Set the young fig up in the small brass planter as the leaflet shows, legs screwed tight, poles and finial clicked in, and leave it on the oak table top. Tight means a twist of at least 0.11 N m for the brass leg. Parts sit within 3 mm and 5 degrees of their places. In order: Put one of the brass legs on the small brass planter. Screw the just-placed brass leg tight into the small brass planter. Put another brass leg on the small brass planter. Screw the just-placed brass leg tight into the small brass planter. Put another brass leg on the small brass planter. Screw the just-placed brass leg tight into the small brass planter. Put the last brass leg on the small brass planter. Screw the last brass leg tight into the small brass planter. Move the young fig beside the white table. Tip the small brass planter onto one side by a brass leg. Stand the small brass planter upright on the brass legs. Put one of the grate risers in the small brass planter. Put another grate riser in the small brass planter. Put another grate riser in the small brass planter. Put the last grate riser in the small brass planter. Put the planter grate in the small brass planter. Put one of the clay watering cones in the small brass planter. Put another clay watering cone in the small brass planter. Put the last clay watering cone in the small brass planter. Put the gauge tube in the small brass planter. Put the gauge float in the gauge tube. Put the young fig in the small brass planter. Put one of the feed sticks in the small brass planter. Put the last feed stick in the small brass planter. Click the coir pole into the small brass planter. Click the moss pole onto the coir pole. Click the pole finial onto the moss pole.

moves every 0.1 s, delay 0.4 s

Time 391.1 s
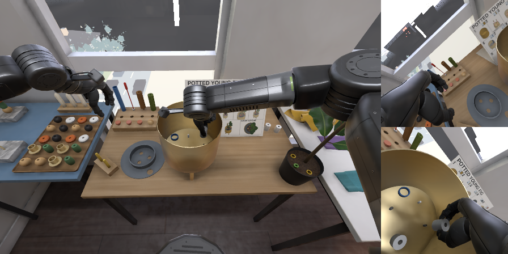C548 R510615350523597490505509599018t515529624i524564626m507561625r490543555l478542551e570539309 L423586355500600499493499400046t515483624i524423626m507423626r490460566l478461559e369534271 E503546

R502499499m500496498
hold
hold
hold
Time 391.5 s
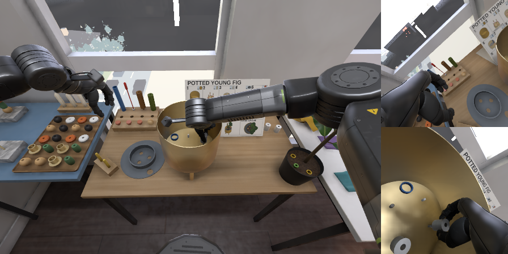C548 R510620351522597490505509599018t515529624i524564626m506561625r490543555l478542551e570541310 L423586355500600499493499400046t515483624i524423626m507423626r490460566l478461559e369534271 E503546

R501499498
hold
hold
hold
hold
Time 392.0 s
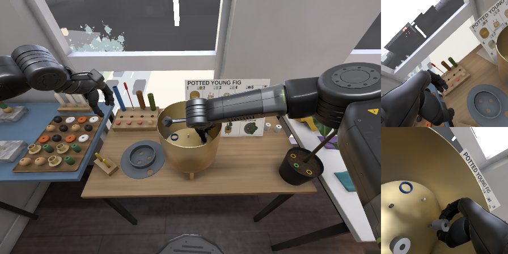C548 R510620351522597490505509599019t514529624i524564625m506562625r490543555l478542551e570541310 L423586355500600499493499400046t515483624i524423626m507423626r490460566l478461559e369534271 E503546

R501501499500500501500
R502504499499500501500t503514496
R502505499499500501500
R502505499499500501500
R502505499499500502500
R502504499
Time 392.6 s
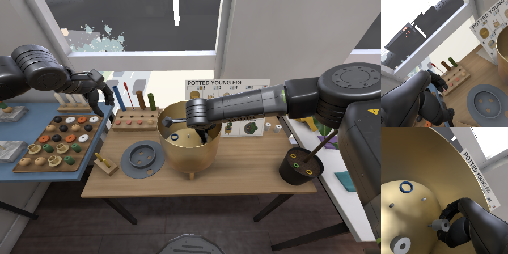C548 R510620350522597490505509599019t514529624i524564625m506562625r490543555l478542551e570541310 L423586355500600499493499400046t515483624i524423626m507423626r490460566l478461559e369534271 E503546

R501503499
R501504499t502514496i498490497m500495498
R501504499
R501504499
